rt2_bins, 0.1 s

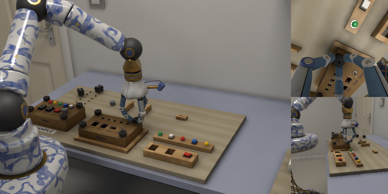R 451 -167 86, 0 0 -100, -100 7 0, 24, tips 0 -20 146, 15 9 146, -20 10 147. Base. Camera -592 -832 766, 77 46 -44, 48 -87 -7

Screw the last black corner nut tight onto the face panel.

0 128 128 129 129 128 172 197 128 125 129 132 130 129 126 129 129 128 128 128
